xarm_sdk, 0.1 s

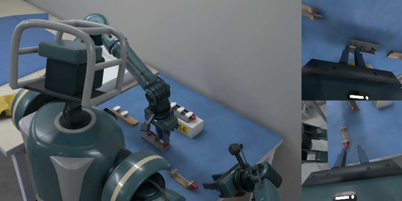R 322 -231 58, 2 74 -67, 100 -1 1, 34. L 362 5 52, 18 0 -98, 2 100 0, 17. Base. Camera -354 -643 903, 57 57 -58, 71 -70 2
right.set_servo_cartesian([322.0, -231.2, 58.3, 179.2, -48.0, 89.9])
right.set_gripper_position(264)
left.set_servo_cartesian([361.7, 4.5, 52.4, 179.9, 10.1, 178.6])
left.set_gripper_position(134)
base.move(0.0, 0.0, 0.0)

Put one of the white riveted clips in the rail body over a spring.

right.set_servo_cartesian([322.1, -231.1, 58.1, 179.2, -47.9, 89.9])
left.set_servo_cartesian([363.1, 5.9, 48.4, 179.9, 10.1, 179.1])
left.set_gripper_position(0)
